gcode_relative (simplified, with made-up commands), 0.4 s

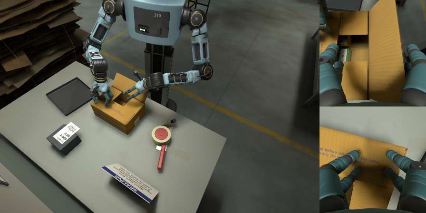R 471 -193 135, 30 -2 -96, -6 -100 0, 44, tips 19 -30 131, 19 30 131, -19 30 131, -19 -31 131. L 365 -35 176, -22 -68 -70, -95 33 -1, 112, tips 19 66 131, 19 -66 131, -19 -65 131, -19 70 129. Base. Camera 1009 253 914, -60 -12 -79, -25 97 4

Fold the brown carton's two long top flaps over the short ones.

T1 G91 G1 X-0.5 Y0.1 Z0.0
T2 G91 G1 X49.1 Y-18.2 Z17.4 A-0.5 B-1.9 C-2.0 S111.7
T2 M100 (ring) 0.0 -3.2 0.8
